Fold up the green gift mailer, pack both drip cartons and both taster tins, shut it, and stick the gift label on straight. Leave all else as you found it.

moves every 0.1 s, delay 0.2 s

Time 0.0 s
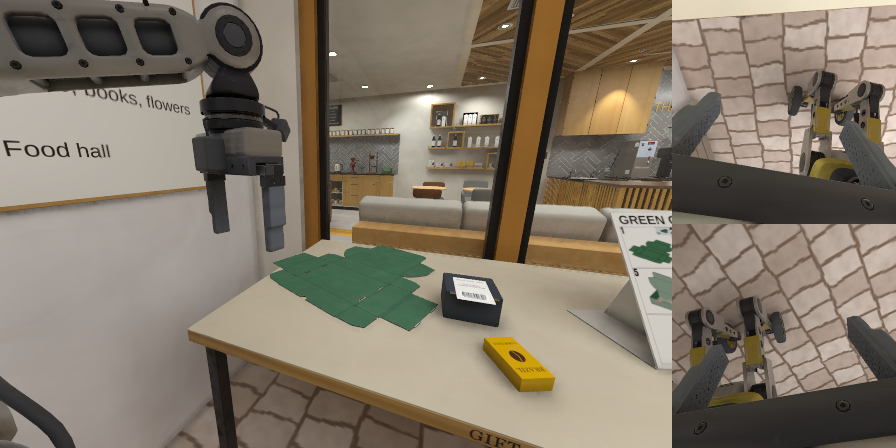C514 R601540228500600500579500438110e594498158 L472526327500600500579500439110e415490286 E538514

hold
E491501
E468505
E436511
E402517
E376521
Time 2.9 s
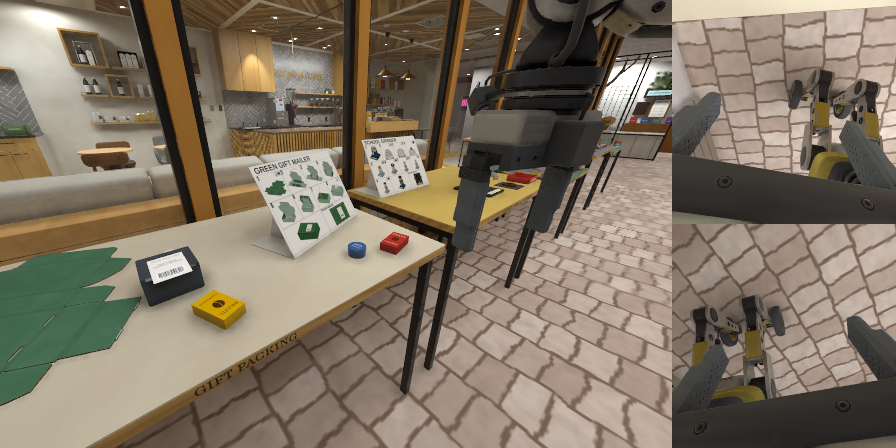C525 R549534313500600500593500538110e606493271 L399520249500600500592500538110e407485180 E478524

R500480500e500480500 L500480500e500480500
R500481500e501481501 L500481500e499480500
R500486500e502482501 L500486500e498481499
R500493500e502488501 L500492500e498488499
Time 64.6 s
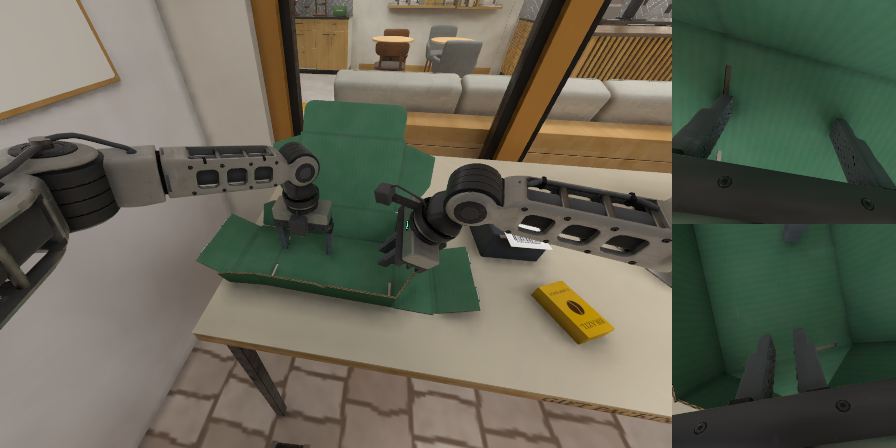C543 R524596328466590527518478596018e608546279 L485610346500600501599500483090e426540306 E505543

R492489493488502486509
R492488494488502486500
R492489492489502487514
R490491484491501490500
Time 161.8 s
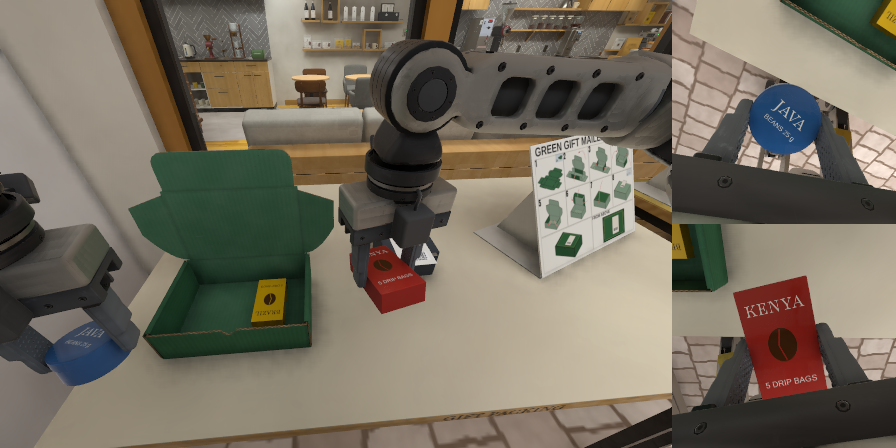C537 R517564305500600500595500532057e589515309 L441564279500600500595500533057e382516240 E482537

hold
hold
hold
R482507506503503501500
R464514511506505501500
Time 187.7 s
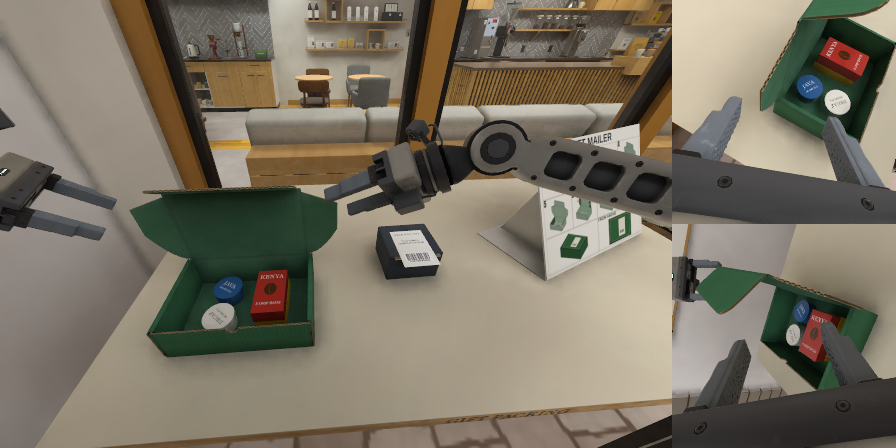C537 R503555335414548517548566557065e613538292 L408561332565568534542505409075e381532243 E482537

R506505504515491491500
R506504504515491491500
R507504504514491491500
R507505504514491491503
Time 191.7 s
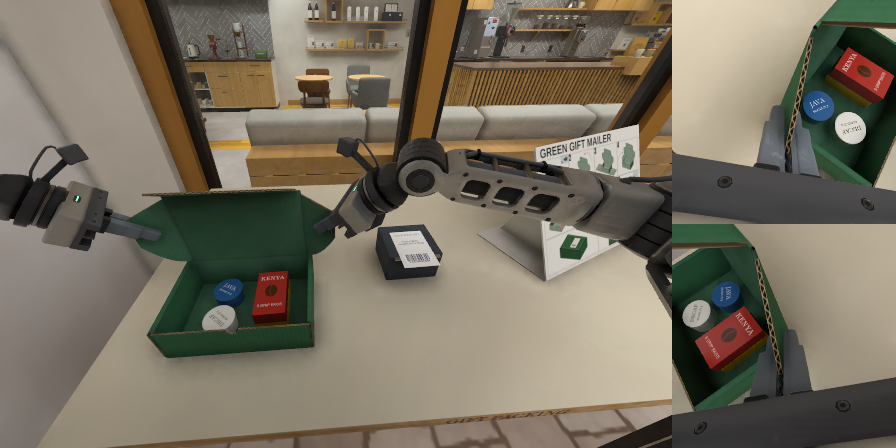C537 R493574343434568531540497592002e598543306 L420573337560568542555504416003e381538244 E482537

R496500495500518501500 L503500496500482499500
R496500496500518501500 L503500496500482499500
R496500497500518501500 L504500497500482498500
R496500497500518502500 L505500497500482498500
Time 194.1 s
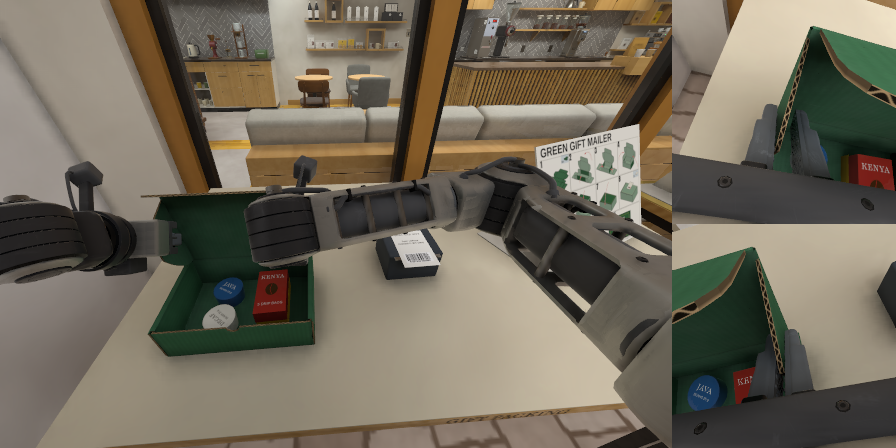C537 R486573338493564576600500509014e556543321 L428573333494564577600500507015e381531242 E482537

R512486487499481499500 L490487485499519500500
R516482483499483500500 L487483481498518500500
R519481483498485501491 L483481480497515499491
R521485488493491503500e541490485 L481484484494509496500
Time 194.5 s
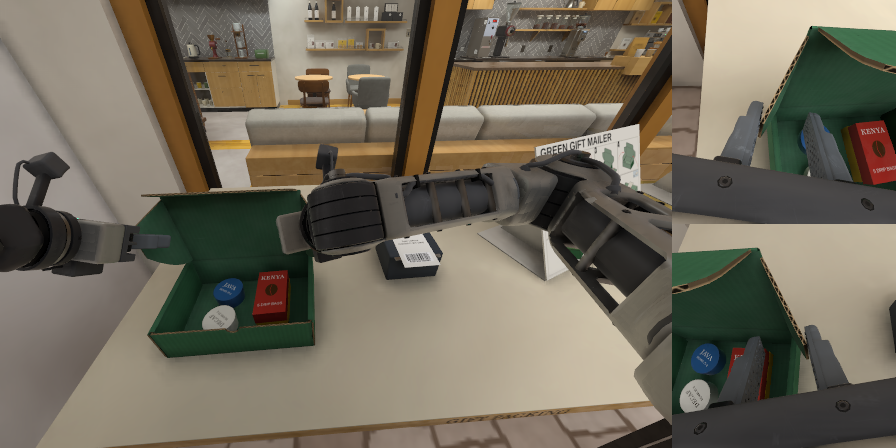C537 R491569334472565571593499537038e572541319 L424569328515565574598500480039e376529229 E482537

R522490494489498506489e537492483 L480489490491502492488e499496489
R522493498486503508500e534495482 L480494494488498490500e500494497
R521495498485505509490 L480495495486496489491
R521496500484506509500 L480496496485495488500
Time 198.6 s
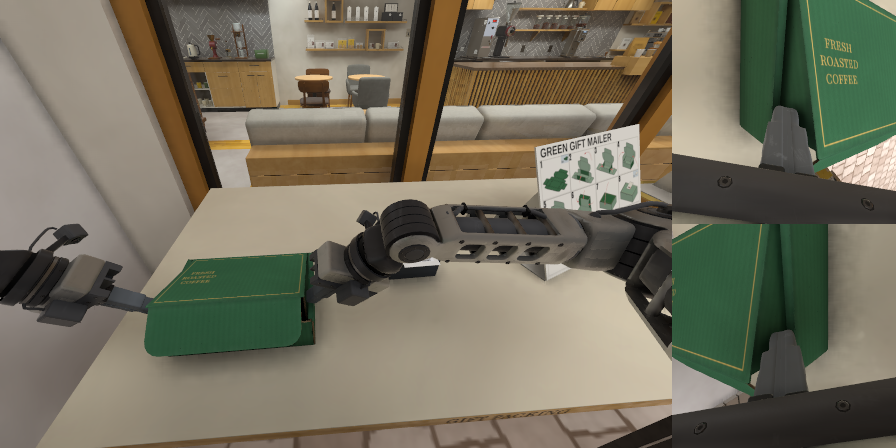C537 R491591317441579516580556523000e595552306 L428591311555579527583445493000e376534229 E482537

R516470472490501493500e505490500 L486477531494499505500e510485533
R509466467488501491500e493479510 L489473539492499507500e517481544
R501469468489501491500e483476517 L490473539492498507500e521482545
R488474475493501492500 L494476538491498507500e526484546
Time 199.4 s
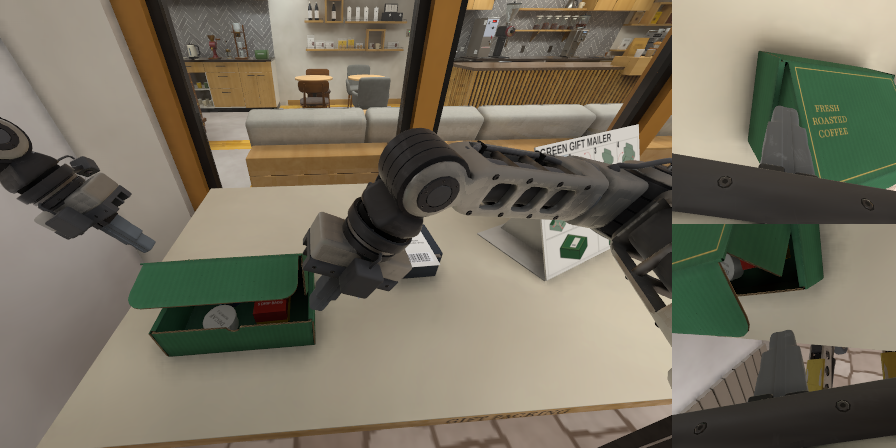C537 R493573300455589501589545512000e587540314 L419575334543590513590456504000e389524255 E482537

R448491493501501496500 L541498510497500503500
R448491493501501496500 L547500504
R452492494501500496500 L550501502500500501500e515495510
R470495496 L550502501e517493511
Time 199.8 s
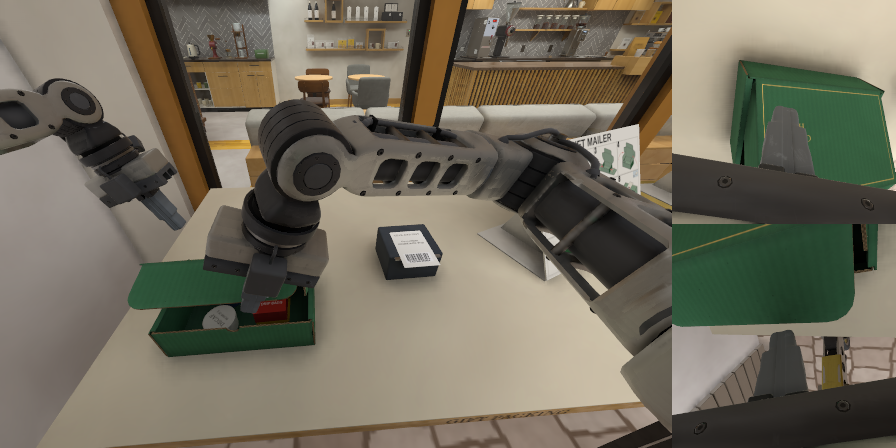C537 R471569297462592502592538511000e558535321 L431572342535594504593465509000e403521269 E482537

R489498498 L548502501
L530501501
L510500500
L500500500
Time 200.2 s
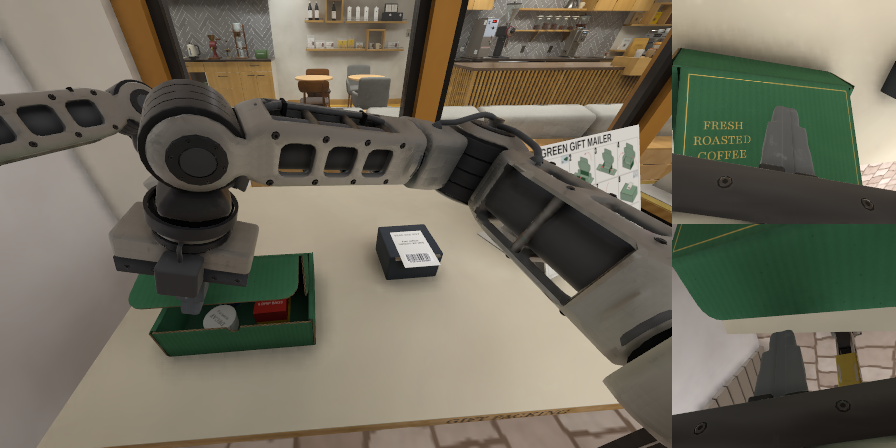C537 R458567295466594503594534511000e542531320 L452573343534594503594466509000e410519273 E482537

hold
L500502499
L500511493
L501520486
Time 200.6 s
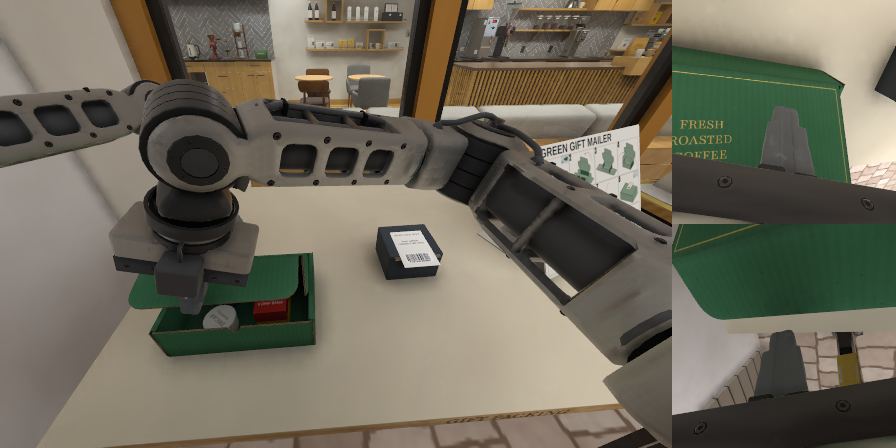C537 R458567295465594503593534512000e542531320 L455573343534594504594466509000e411519274 E482537

L501524483
R500502501 L501523485
R500509504 L501521489
R499516507 L500516493
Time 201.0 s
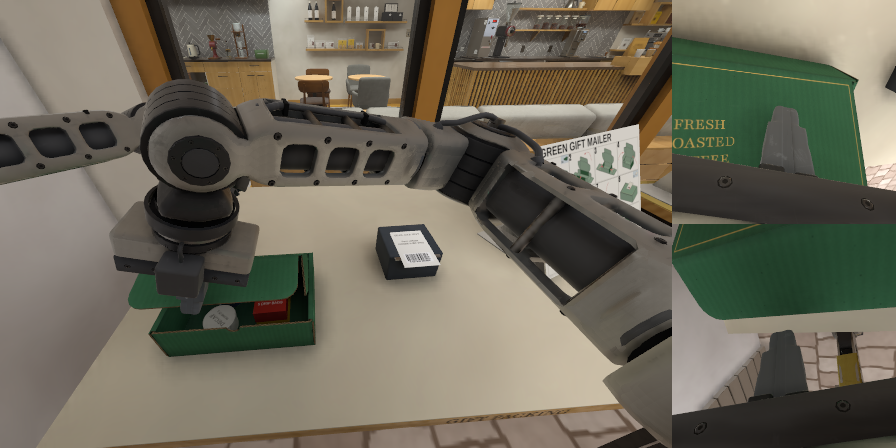C537 R458567295465594503593534512000e542531320 L455580338534594504594466509000e406521271 E482537

R499519509 L500510496
R499520509500501500500 L500506499
R499519509
R499519510
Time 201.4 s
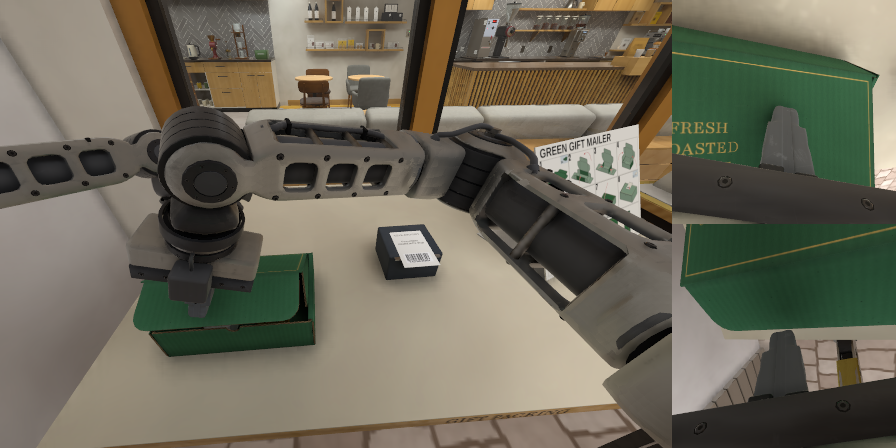C537 R458572297465594503593534512000e543535321 L456586335534594504593466509000e403524270 E482537

R499516512
R499514515
R499512518e503503500
R499510519e503501500 L500503500e501498500
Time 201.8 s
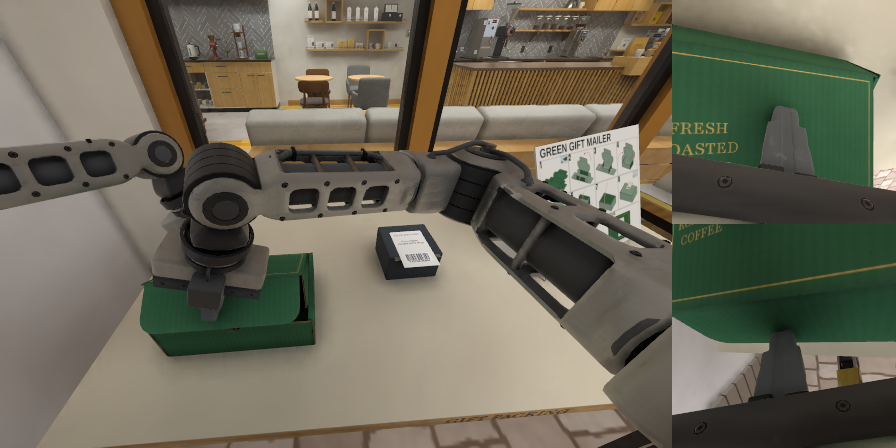C537 R457580301465594503593534511000e544539321 L456586335534594504593466509000e403524270 E482537

R499510511 L500504498e500498500
R500512503 L500506496e499501500
R500514498 L500508495e499502500
R501513498 L500509495
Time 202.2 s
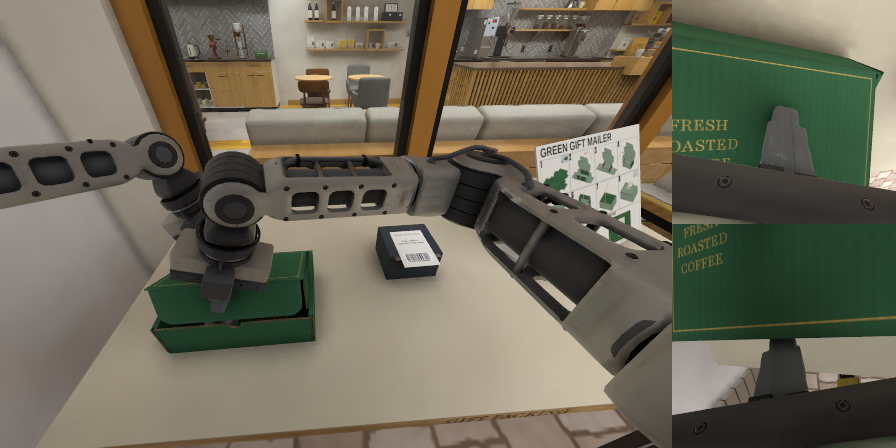C537 R457585307465594502593534511000e546541321 L456586335534594504594466509000e403523270 E482537

R500512497 L500509496
R500511497 L500509496
R500507499 L500507497
R501501498 L500505497
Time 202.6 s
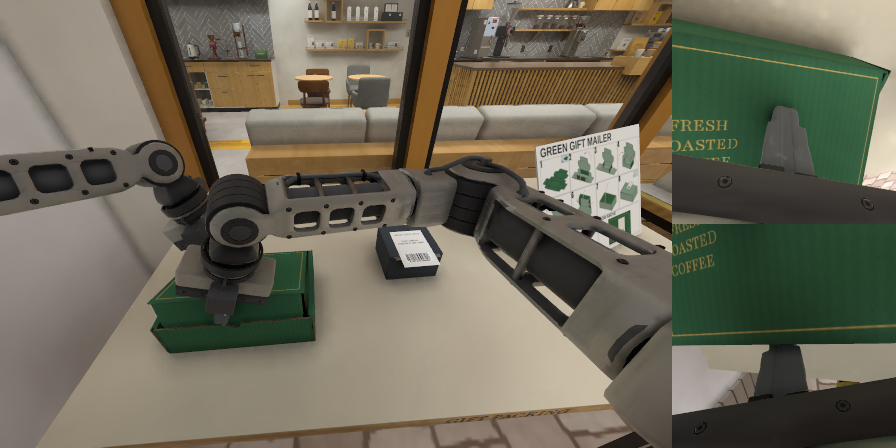C537 R457590305465594503593534511000e546544320 L456589334534594505593465509000e403524270 E482537

R506491492 L500506496
R512482485500500499510 L500509495
R523479487500500498509 L500511495
R535482493500500497516 L500510496
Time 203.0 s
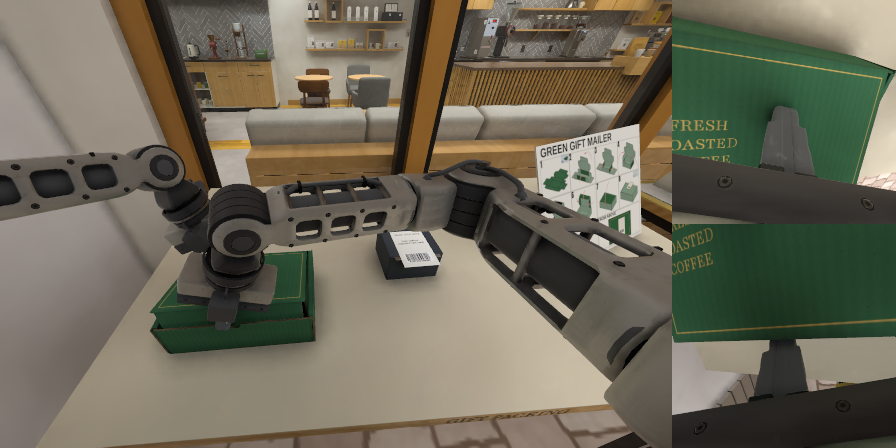C537 R458590303465594503593534511000e547544320 L456590333534594504593465509000e402525269 E482537

R545484499499500496500 L501510496
R551485503499500495510e542487498 L501509495
R553485505499500494500 L500507496
R554485505499500494511 L500505497
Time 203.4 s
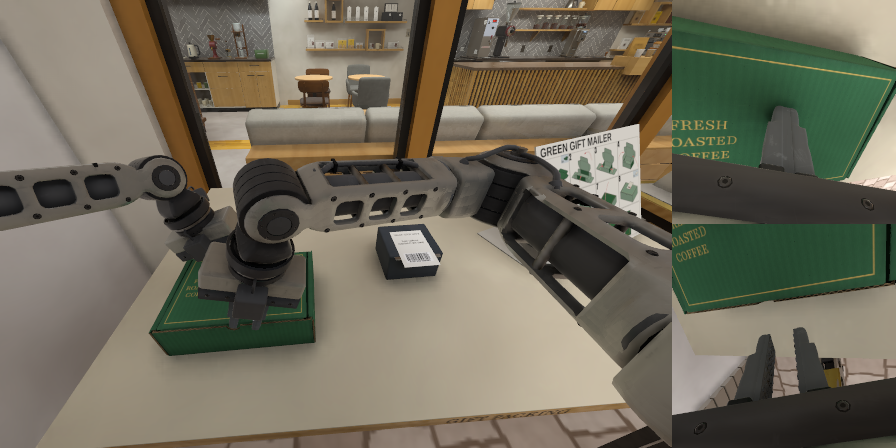C537 R472582300469595503595531510019e557540321 L456593332534594505593466509000e402526269 E482537

R554485505499500494500 L499497496
R550487504499500495500 L496488494499501501512
R532492502499500497500 L488478488502500502500
R512497501499500498500 L479473481505500503523e478478475
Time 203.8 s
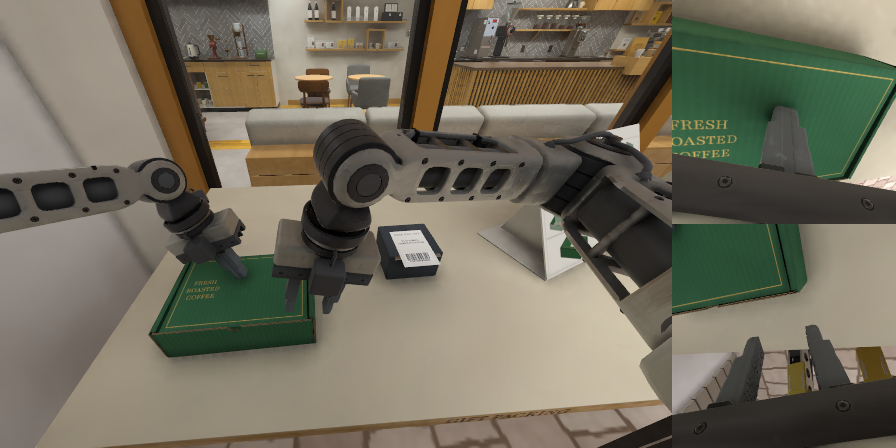C537 R495575302476597502597524510040e577535318 L456593331534594504594466509000e401526268 E482537

L471473476507500504500e473477466
L469473473507500504514
L469473471507499505500
L471475473507499505500
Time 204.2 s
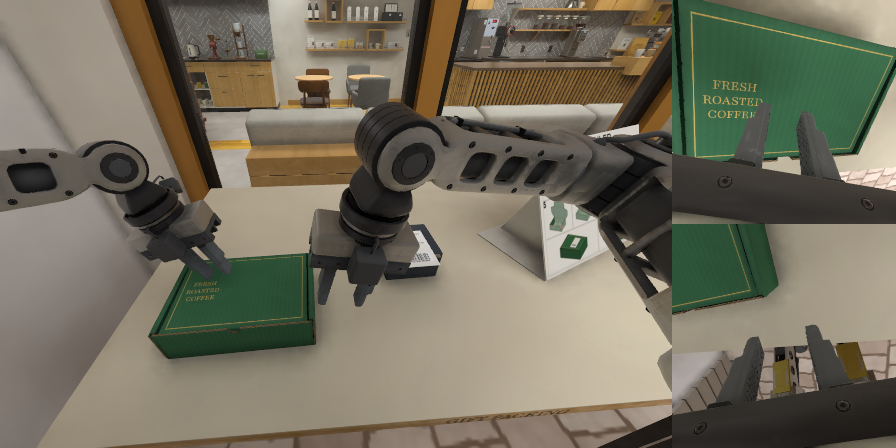C537 R503574303479598501597521510040e584534315 L448584324530595510595469506026e393519259 E482537

L482485483504500503500
L493495494
hold
L500500501
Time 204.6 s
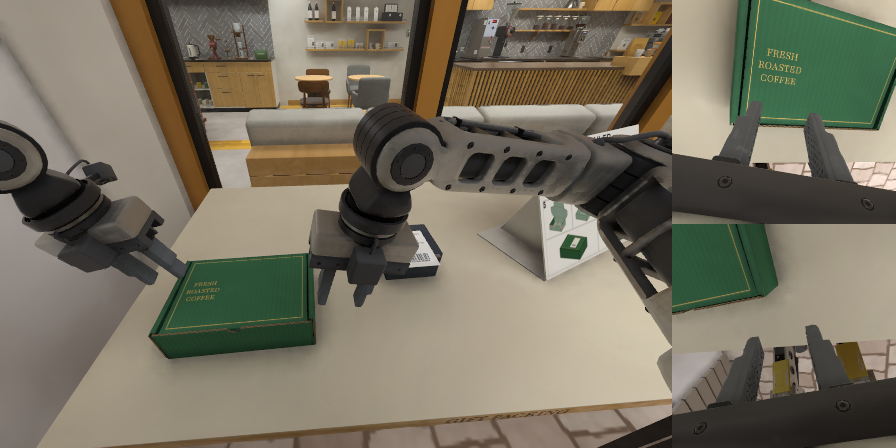C537 R503574303479598501597521510040e584534315 L437574313524595520597474505040e384515243 E482537

R503500502501501499500 L504500501500500499500
R522503511503503495500 L524502505501496494500e505497508
R543507520505506490500 L545504508502493489500
R553506523505506489500 L556505510502492488500
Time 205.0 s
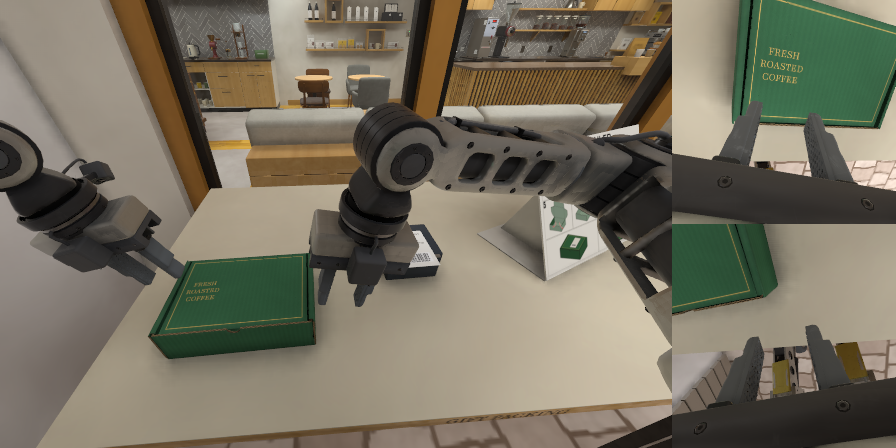C537 R503574303480598502598520509040e584534315 L437574313525595519596474505040e384515243 E482537

R553501520504503490500 L557505510503491487500
R553495514502498492500 L556505510503491486500e515502523
R553489509499493494500 L556504510503491486500e518501524
R552484505496488496500 L557504510503491486500e522500526
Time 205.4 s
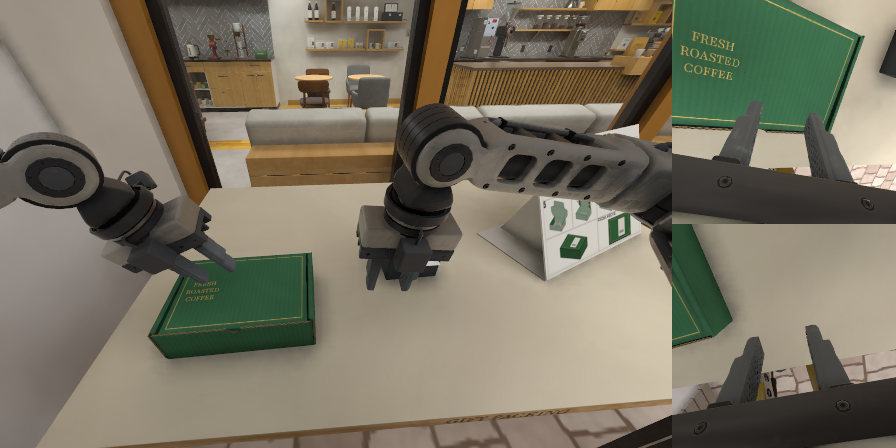C537 R523576312494599509600506503040e598533307 L458576317537589526590458514040e389515251 E482537

R552480502495486497500 L556504511503491486500
R552478501495485498500 L555504511503491486500
R548480501495486499500 L555504511503491486500
R530488500496491499500 L556504511503491486500
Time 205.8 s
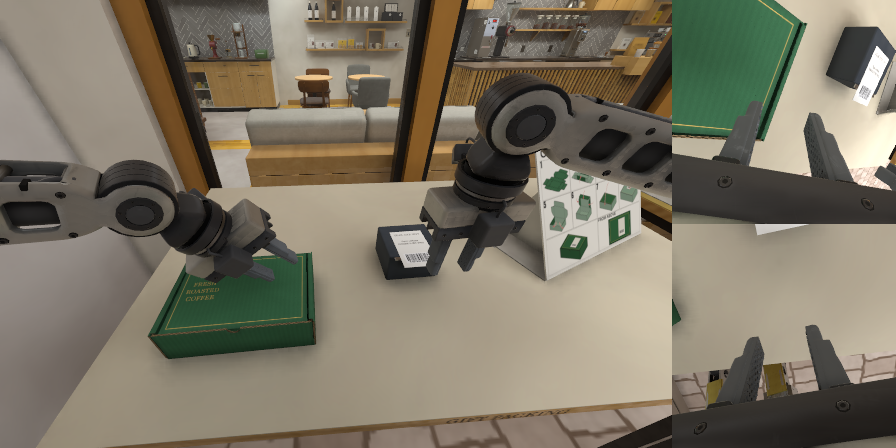C537 R546569315499600505598500518040e613532292 L482577322550579535577440523040e398515263 E482537

L556504511503491486500
R500500501500499499500 L555503511503491486500
L554503512503490486500e530550521
L555503512503490486500e536552517
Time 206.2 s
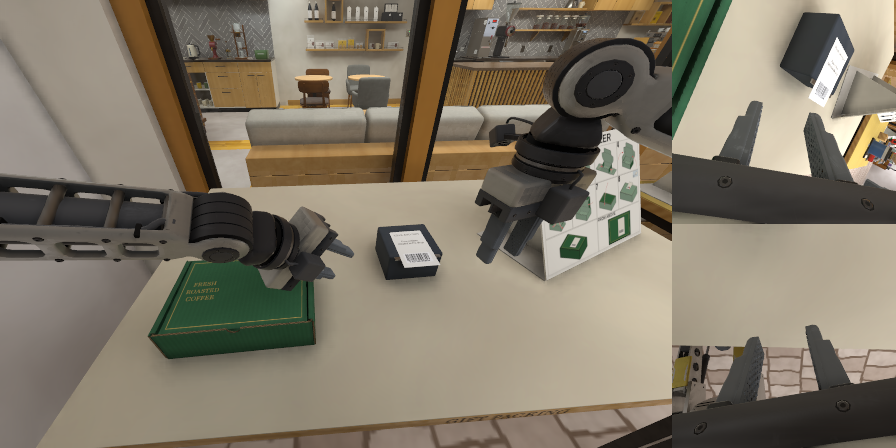C537 R559564315499600500595501532040e619532282 L506579326560566545560426530040e410522274 E482537

L551502511503491487500e537548512
L531501507503494492500
L510500504
L500499502
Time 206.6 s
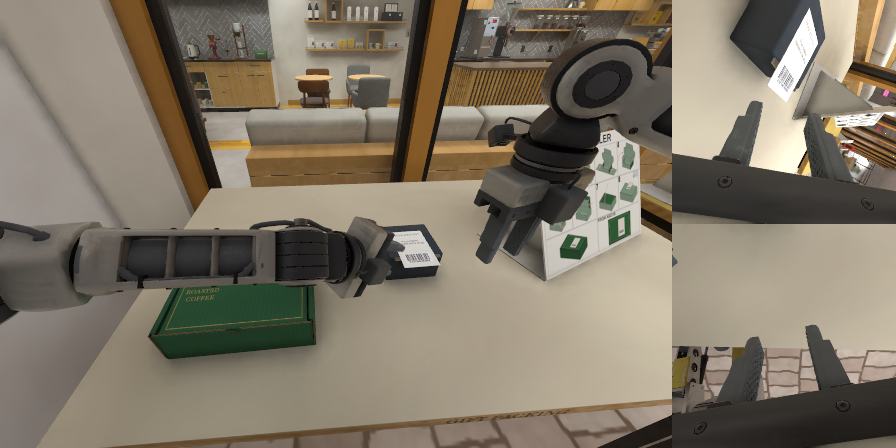C537 R559564315500600500595500532040e619532282 L529581331565552555540415533040e425542282 E482537

R500500500
hold
hold
L504516505502500498497
L508530509503501496496
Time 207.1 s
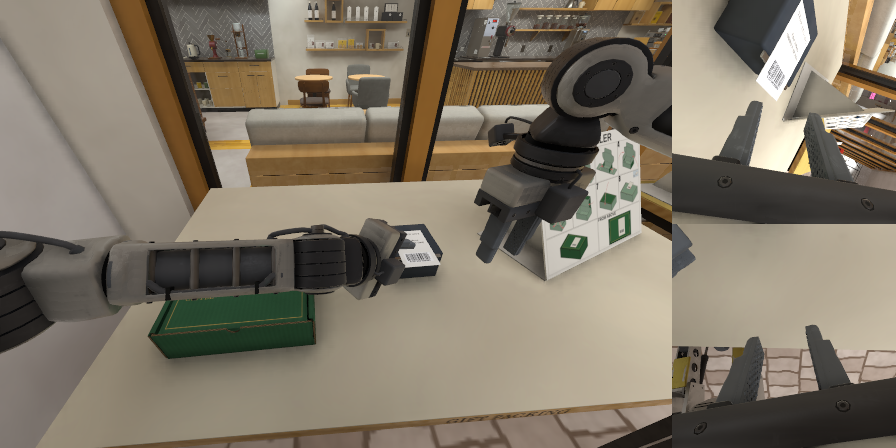C537 R559564315500600500595500532040e619532282 L532581332565550557538413533040e427545282 E482537

L510533510503501495500
L511525511503501496500
L513516511e516514499
L515508512501500499500e517503502
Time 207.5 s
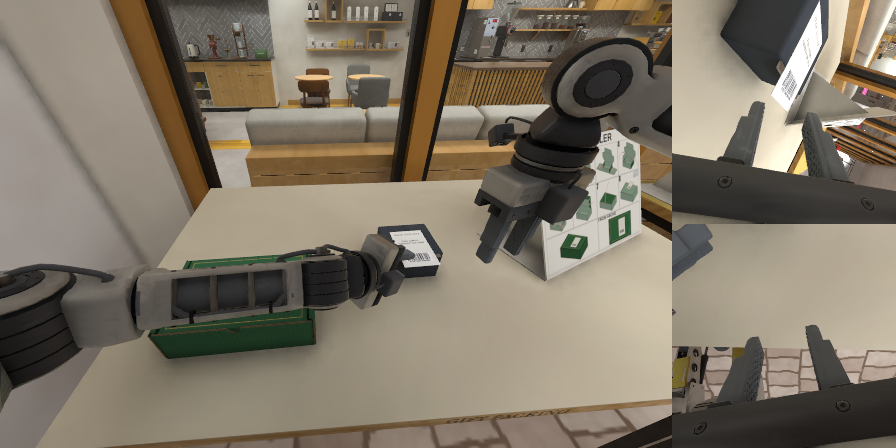C537 R559564315500600500595500532040e619532282 L535590335568545558534411530036e430556280 E482537

L515504513e519498504
L514501512500500500480
L509495508
L503491503501500500489
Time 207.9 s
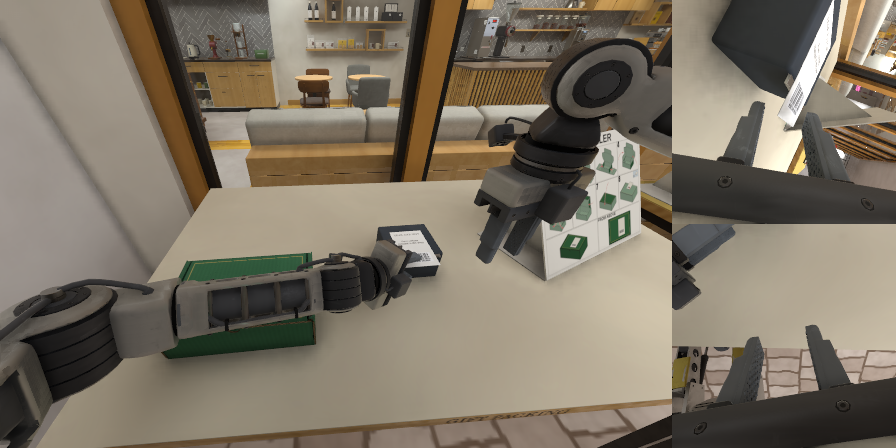C537 R559564315500600500595500532040e619532282 L541595340569542559532409528036e437559281 E482537

L500488500
L499488499500500500500
L500492500
hold
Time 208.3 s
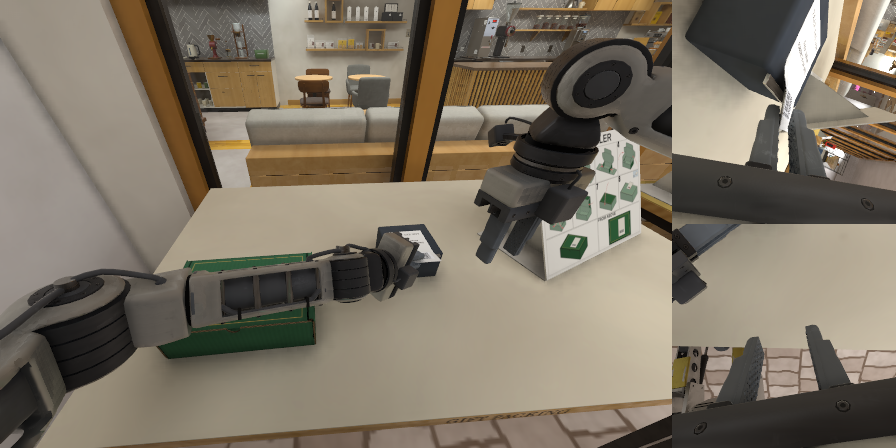C537 R559564315500600500595500532040e619532282 L543592342569542559532409527010e440557282 E482537

L500500500
L500500500500500500490
hold
L500500500
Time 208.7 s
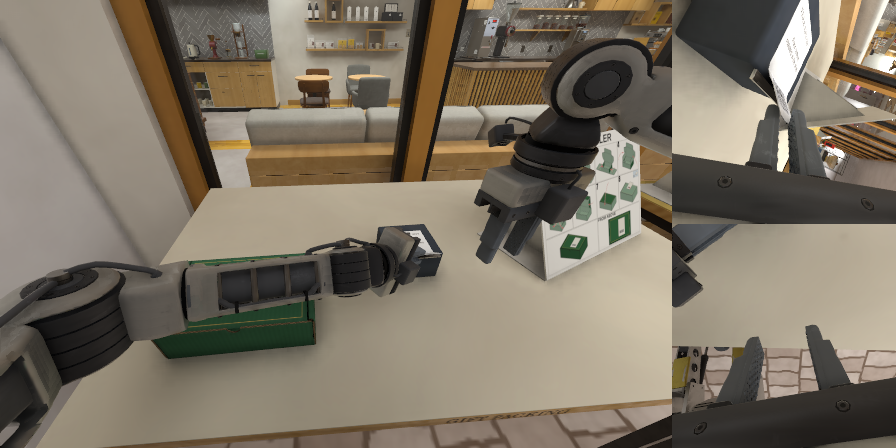C537 R559564315500600500595500532040e619532282 L543590342569542559532409527010e439555282 E482537

hold
hold
hold
hold
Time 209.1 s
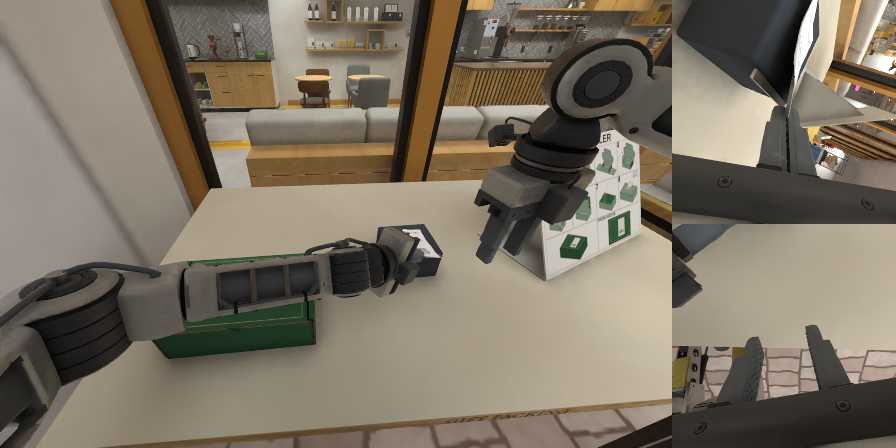C537 R559564315500600500595500532040e619532282 L543590342569542559532409527000e439555282 E482537

L498490499
L496479497e492484503
L492471493e488476504
L488468490
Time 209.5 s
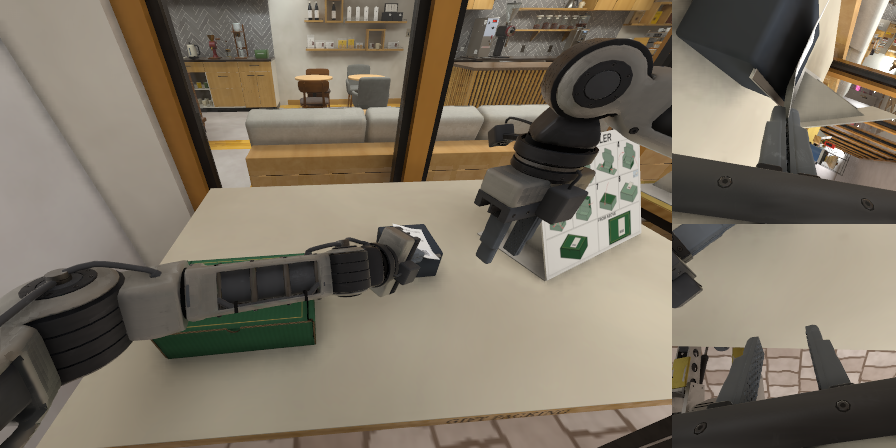C537 R559564315500600500595500532040e619532282 L543588342569542559532409527000e439554283 E482537

L481465487
L475464486499499499500
L467466487497499497500e465477492
L461470488495499495500e459477487
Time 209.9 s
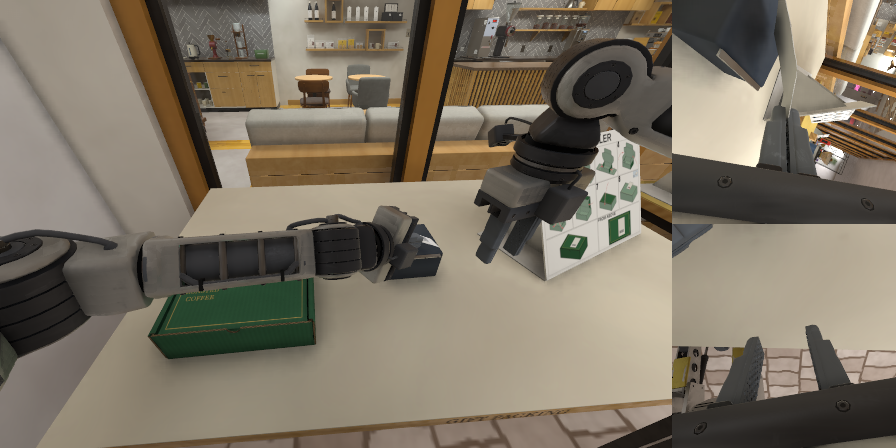C537 R559564315500600500595500532040e619532282 L537575338569542559532409527000e431545283 E482537

L458472490495499494500e458480483
R496500501500499500493e501500500 L457473491495498494500e459481479
R477502506503493500500 L457475491495498494500e461480476
R456505512505487500492 L456477490495498494500e462479472
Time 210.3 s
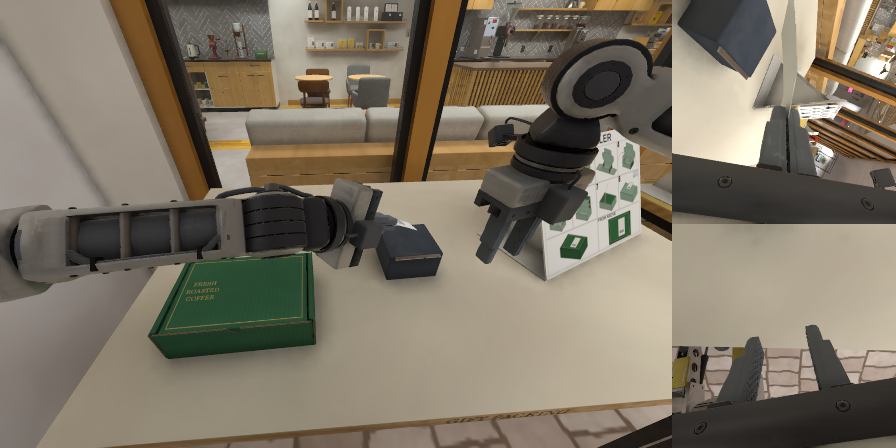C537 R559564315500600500595500532040e619532282 L522561332570541558526409533000e415535278 E482537

R446508514506484501500 L455483491494498494500
R446508514506484502493 L455488491494498494500
R447507514505485504500 L455493490495499493500
R447508515503486507494 L454499490495499493500e471487461
